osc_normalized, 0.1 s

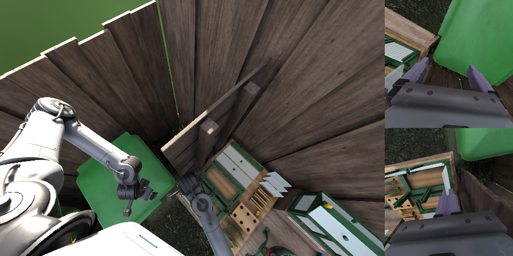R 228 54 235, 0 0 -100, 31 95 0, 3. L 110 230 235, 0 0 -100, 0 100 0, 94. Base. Camera 211 28 1019, 35 19 -92, 48 -88 0

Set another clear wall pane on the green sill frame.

[0.000, 0.001, -0.072, 0.000, 0.000, 0.000, 1.00, 0.000, 0.000, 0.000, 0.000, 0.000, 0.000, -1.00, 0.000, 0.000, 0.000]
